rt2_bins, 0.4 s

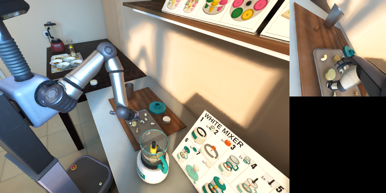R 319 -344 44, 0 0 -100, 99 -10 0, 43, tips 13 12 105, 20 67 106, 6 67 106, -8 34 55. Base. Camera -191 -677 726, 70 35 -62, 44 -90 -1

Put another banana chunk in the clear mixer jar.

0 127 128 120 128 128 128 120 128 128 128 128 128 128 128 128 128 128 128 128 128 128 128
